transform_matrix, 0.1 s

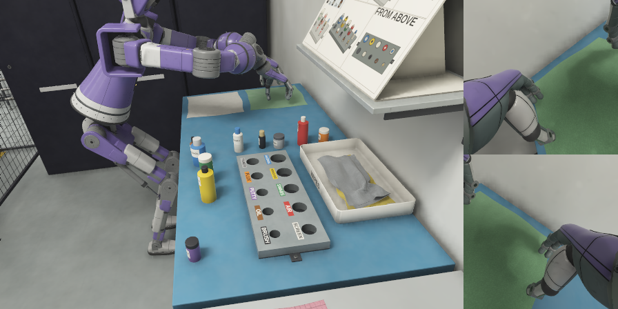R 650 -106 42, 0 0 -100, 100 -3 0, 62, tips 15 9 125, 21 86 125, 4 86 126, -13 86 122. L 657 84 41, 0 1 -100, -100 3 0, 62, tips 15 -8 125, 21 -85 125, 4 -86 126, -12 -86 122. Base. Camera 356 -1449 597, 4 85 -52, 99 -10 -8
right matrix: 0.031 1.000 -0.002 0.650 1.000 -0.031 0.002 -0.106 0.002 -0.002 -1.000 0.042; gripper: 0.062; thumb: 0.015 0.009 0.125; index: 0.021 0.086 0.125; middle: 0.004 0.086 0.126; ring: -0.013 0.086 0.122
left matrix: -0.035 -0.999 0.003 0.657 -0.999 0.035 0.009 0.084 -0.009 -0.003 -1.000 0.041; gripper: 0.062; thumb: 0.015 -0.008 0.125; index: 0.021 -0.085 0.125; middle: 0.004 -0.086 0.126; ring: -0.012 -0.086 0.122
base: 0.000 0.000 0.000

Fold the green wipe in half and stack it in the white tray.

right matrix: 0.032 0.999 0.001 0.651 0.999 -0.032 0.003 -0.106 0.003 0.001 -1.000 0.024; thumb: 0.015 0.009 0.124
left matrix: -0.035 -0.999 0.006 0.658 -0.999 0.035 0.007 0.083 -0.007 -0.006 -1.000 0.024; gripper: 0.063; thumb: 0.015 -0.008 0.124; index: 0.021 -0.086 0.125; middle: 0.004 -0.085 0.126
